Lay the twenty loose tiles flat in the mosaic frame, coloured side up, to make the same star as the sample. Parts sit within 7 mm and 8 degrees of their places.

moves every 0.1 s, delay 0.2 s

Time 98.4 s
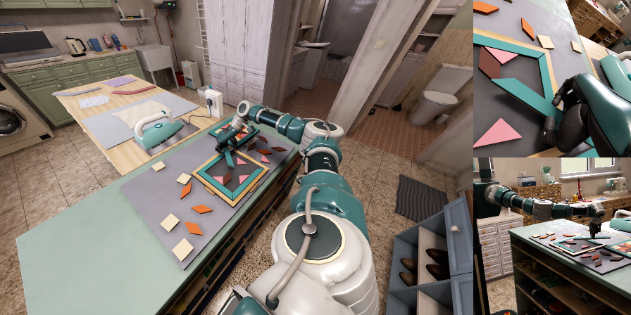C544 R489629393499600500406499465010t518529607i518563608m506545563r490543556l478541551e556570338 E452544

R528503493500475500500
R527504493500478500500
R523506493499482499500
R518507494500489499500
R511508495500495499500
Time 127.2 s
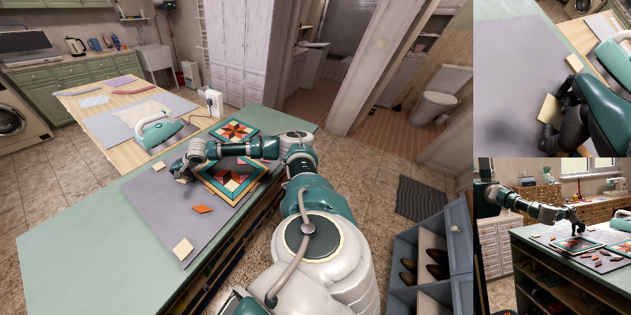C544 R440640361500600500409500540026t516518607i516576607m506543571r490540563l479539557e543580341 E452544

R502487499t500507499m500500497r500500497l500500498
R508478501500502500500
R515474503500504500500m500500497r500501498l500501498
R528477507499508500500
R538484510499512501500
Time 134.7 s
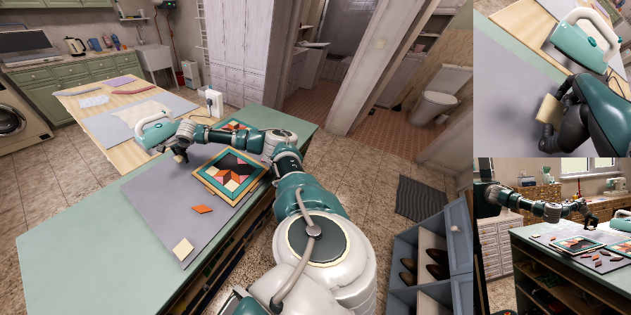C544 R439630385499600500427500569027t516518607i516576608m506545563r490542557l478541551e539577342 E452544

R555499506
R554500506500498500500
R554501507499498500500
R554502507499498500500
R550504506
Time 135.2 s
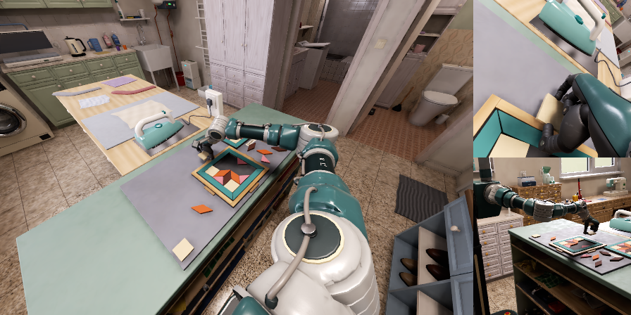C544 R466630388499600499425500566027t516518607i516576608m506545563r490542557l478541551e561570336 E452544

R542505504500499500500
R531506503
R520507502
R511505500
R504502499
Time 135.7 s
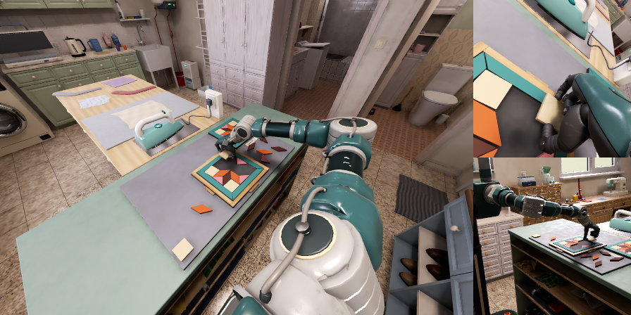C544 R488632392498600499424500565027t516518607i516576608m506545563r490542557l478541551e572563330 E452544

hold
hold
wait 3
R500499497
hold
R500499498
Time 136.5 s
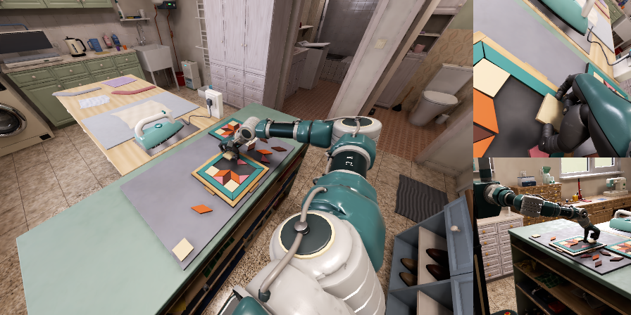C544 R489634392499600498424500565027t516518607i516576608m506545563r490542557l478541551e572562330 E452544

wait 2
R500501498
R500504498
R500505498
R500505499
hold
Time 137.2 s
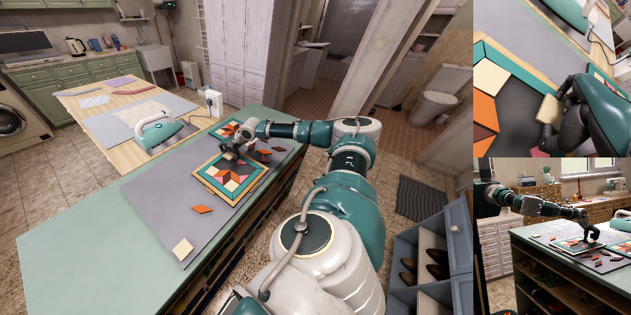C544 R489634392499600498424500565027t516518607i516576608m506545563r490542557l478541551e572562330 E452544

hold
hold
Rt500505499i501495498r500501499
R500498498t500502500i500498500
Rt500499500i500501500r500499500
R500498499t499499500i500501500r500499500
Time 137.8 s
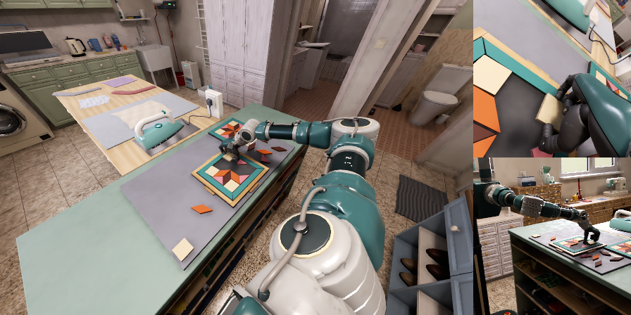C544 R490636392499600498424500565027t516518607i516576608m506545563r490543556l478541551e572563330 E452544

R503496501t499498500i500502499
R508493505500501500500t499497502i499503502m500500501r500500501l500500501
R516492511500504500500t500496503i499503503m500499505r500499502l500500503
R523493518501507500500m500498507r500499506l500499503
R531495524501511499500m500499507l501498505
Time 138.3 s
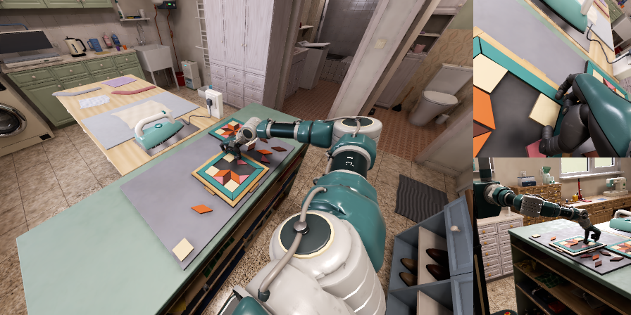C544 R493634394499600498425500567033t515514609i515580610m506544565r490541557l478541552e573562330 E452544

R536497528501513499500m500500506l501499504
R539500529501514499500r500500502l500500503
R538503529501514499500r500500502l500500502
R533506525501512499500m500500501r500500502
R525509519501509499500r500500502
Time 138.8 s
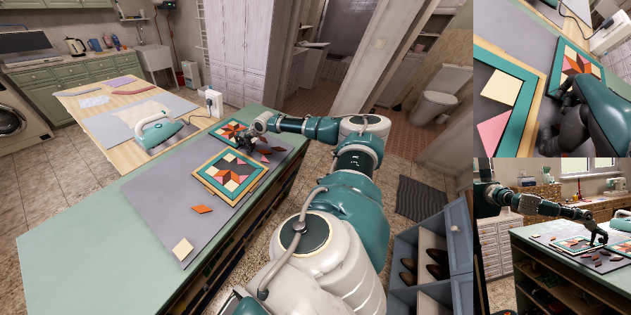C544 R509633407499600500440500580034t515513610i515581611m506543573r490541563l478540558e575560328 E452544

R516510511r500500502l500500501
R509509505500502500500
R503505501
hold
hold
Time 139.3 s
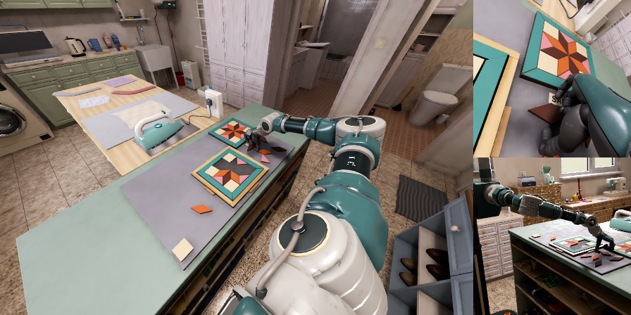C544 R519638415500600500449500586034t515513610i515581611m506543574r490540566l478539559e574562329 E452544

hold
R500497499t501505497i501495497
hold
R500497499
R500499498l501500500
R500503498t500504499i500496499m500500499r500500499l501500499
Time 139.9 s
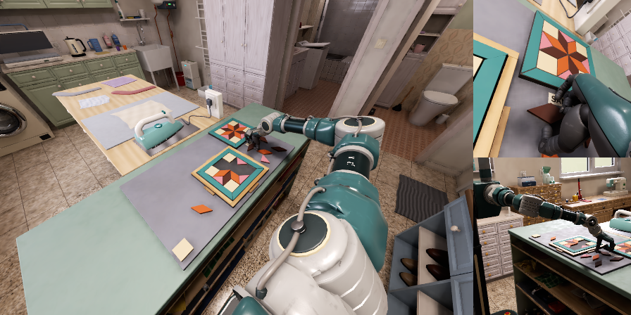C544 R519637415500600500449500586027t516517607i516576608m506543574r490541566l478539559e574562329 E452544

R500507498t500501499i500499499m500501500r500499500l501500500
hold
Ri500501500m500500501r500500501l500500501
hold
hold
